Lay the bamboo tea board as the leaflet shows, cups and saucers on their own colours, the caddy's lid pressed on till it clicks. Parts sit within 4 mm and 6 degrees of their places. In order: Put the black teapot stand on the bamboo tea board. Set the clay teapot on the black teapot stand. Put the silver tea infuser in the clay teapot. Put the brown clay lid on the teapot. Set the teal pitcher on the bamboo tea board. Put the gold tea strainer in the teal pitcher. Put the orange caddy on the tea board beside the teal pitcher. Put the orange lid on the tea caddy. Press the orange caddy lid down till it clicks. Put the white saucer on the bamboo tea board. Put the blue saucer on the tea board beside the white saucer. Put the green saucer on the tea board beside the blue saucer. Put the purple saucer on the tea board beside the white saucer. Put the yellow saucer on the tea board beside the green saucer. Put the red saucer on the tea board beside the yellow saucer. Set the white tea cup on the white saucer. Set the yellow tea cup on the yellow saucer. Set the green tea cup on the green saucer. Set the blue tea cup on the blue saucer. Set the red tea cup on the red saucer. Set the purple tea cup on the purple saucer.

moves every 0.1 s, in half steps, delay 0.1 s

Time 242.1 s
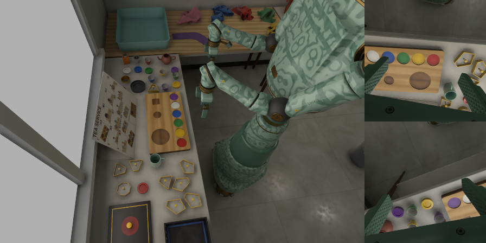C559 R548716483499600500500500400110e618662462 L533703393500600500499500400110e595654356

hold
L498488488501500502500
L493472471500500508500
L489454449500500515500
L486440431499500519500
R502498499 L483434417500500521500
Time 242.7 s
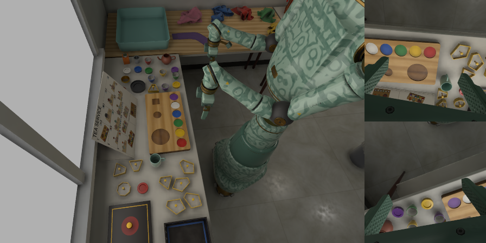C559 R547716483499600500500500400110e617662462 L530694384490600501499501400110e599656351

L482432413499500523500
L482434413499500523500e512508448
L480434414499498523500e507504446
L480434412501498523500e506500444
L480434412499500523500
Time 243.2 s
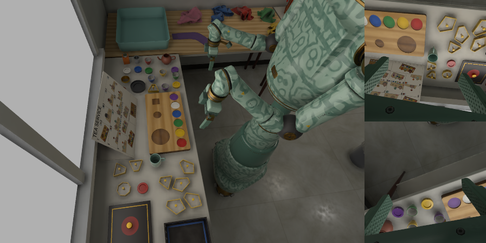C559 R548716483499600500500500400110e618662462 L526678364471596501499500400110e602658340

L482434412499500523500
L482436412499500523500
L480436412499500523500
L479436410499500525500
L482438412501500525500
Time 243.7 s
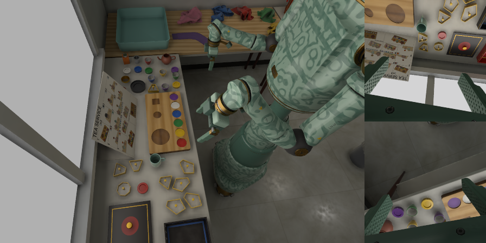C559 R548716483499600500500500400110e618662462 L521661340451587500499500400110e603657325

L484442413501498523500
L486452425500498521500
L487466443499500517500
L492480465499500511500
hold
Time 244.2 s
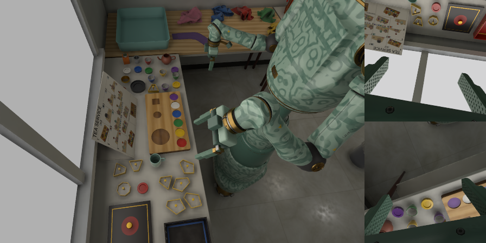C559 R548716483499600500500500400110e618662462 L517649321436577501499500400110e606653311

hold
hold
hold
hold
R501500504502498499500
R500502513506492500500
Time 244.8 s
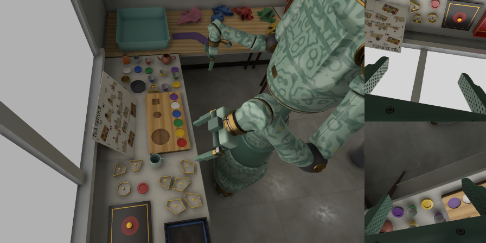C559 R548716483499600500500500400110e618662462 L517648320436577500500500400110e607653310

R499504525515484502500
R499504540521474500500e506502505
R497504553529464500500e505502509
R494502564537456497500e508500512
R491496574544448495500e510500514
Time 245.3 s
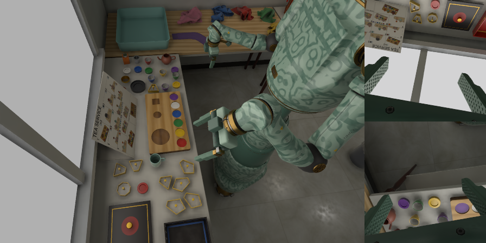C559 R547717492497598518523519404110e618663463 L517648320436577500500500400110e607653310

R487488581550438491500e511502515
R479480584556430485500e514502519
R471470584563422481500e515500523
R461460579569414473500e518500524
R452450569577408464500e518500526
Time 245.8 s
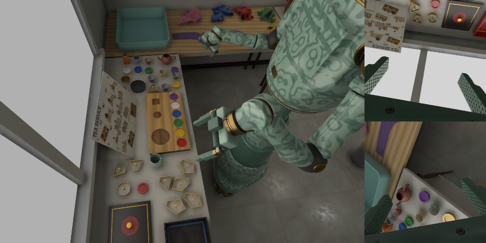C559 R540711516481576563579550464110e622663470 L517648320436577500500500400110e607653310

R440444551583402458500e519498528
R431442527592398451500e521496529
R427444499600394443500e524496530
R426454468607392439500e524496532
R428472436613392437500e524494532
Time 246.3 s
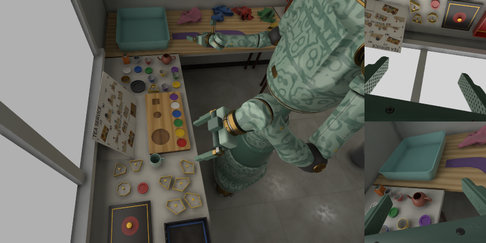C559 R524698521443536574579500561110e626662476 L517648320436577500500500400110e607653310

R431484410612394443500e519494536
R429480396595400463500e506492540
R424462393568408484500e490488543
R428448392546414494500e478484544 L500498500
R444450390537418497500e474482545
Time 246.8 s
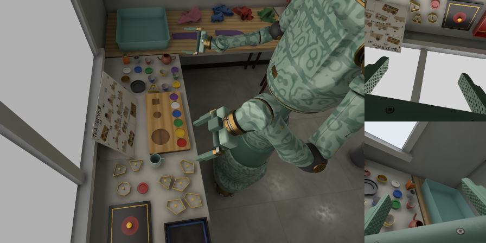C559 R505690497404516523503423563110e628660485 L517648320436577500500500400110e607653310

R465462391536420493500e474482545
R487476402538422488500e473480544
R507490412542424485500e474478545
R524504428543428483500e473476544
R536516447544432480500e474476539
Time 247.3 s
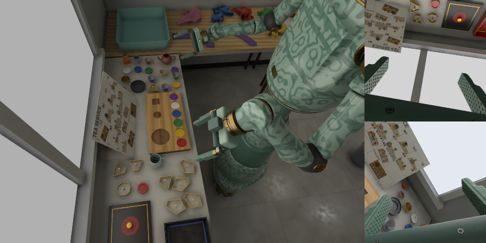C559 R502686470414531459461409513110e620654498 L517648320436577500500500400110e607653310

R547524469547436477500e474474537
R556530491549440475500e476474537
R560532511548446473500e477472536
R561530530548452473500e479472534
R558526547547458475500e482474530
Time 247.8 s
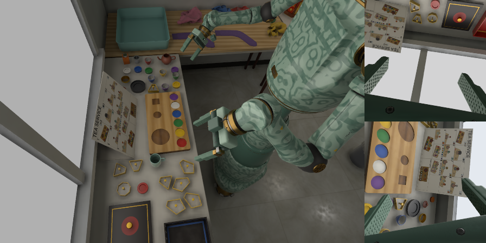C559 R514693469447565445451424457110e616649505 L517648320436577500500500400110e607653310

R558522560546462473500e483474528
R554514567546466473500e483474526
R549508573545470476500e484476524
R543502573542474479500e487478521
R537496574538478480500e489480518
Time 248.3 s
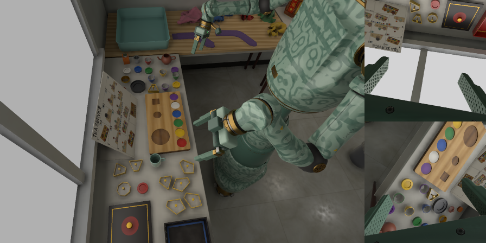C559 R529698486479592467458461418110e612643513 L517648320436577500500500400110e607653310

R532490570534480481500e488482516
R527488563531484484500e489484514
R523486556525488486500e493486511
R518486547522490489500e494488508
R513488536516492491500e495492506
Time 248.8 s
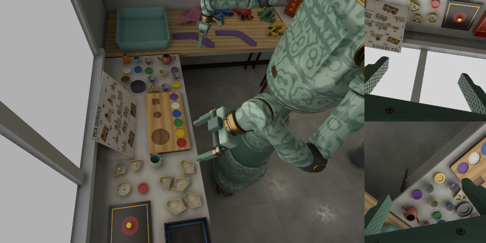C559 R536695503496600492469491405110e610638517 L517648320436577500500500400110e607653310

R509492524513496494500
R504496513
R502498506
hold
R502498499500498500500
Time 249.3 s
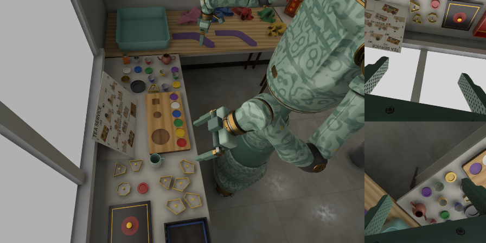C559 R538694507500600500471500404110e610637518 L517648320436577500500500400110e607653310

hold
R502500501500500500500
R512502513500506500500
R526506530500512500500
R539514547500518500500
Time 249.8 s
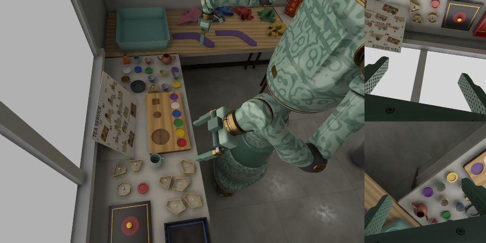C559 R539694509500600500469500405110e611636519 L516648320436577500500500400110e607653310

R546522555502522499500
R537522547502518499500
R526518532500512500500
R513510515500506500500
hold
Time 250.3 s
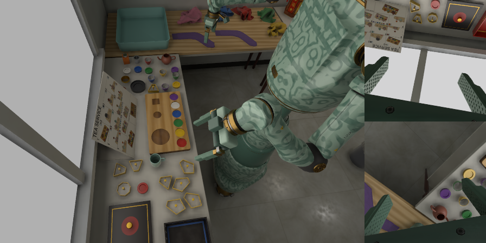C559 R548699520500600500456500410110e619634523 L517648320436577500500500400110e607653310

R500500500
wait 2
B502499502
B505498507
B509498512
B513497516
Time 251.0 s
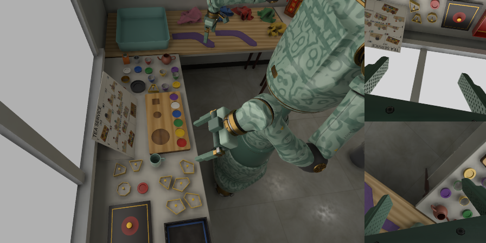C559 R547699520500600500456500410110e618634523 L517648319436576500501500400110e607653310

B517495520
B521494524
B523494528
B526493532
B528493535
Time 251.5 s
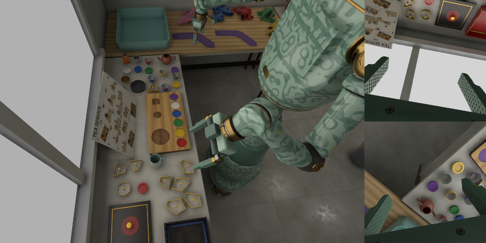C559 R528699515500600500464500407110e599634524 L514648313436577495508500400110e605653310

B530492537
B532492538
B533492540
B533492540
B533491540
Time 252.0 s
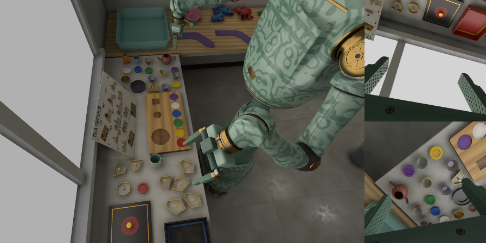C559 R497699503500600500477500403110e567634521 L511648301437577486522500402110e601653311

B533491540
B532492539
B530493537
B528493535
B526493532
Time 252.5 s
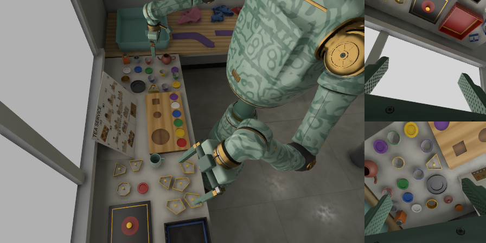C559 R467700486500600500491500400110e533634514 L510648288440577477536500407110e598653310

B524494528
B521494525
B517495521
B513496516
B509498512
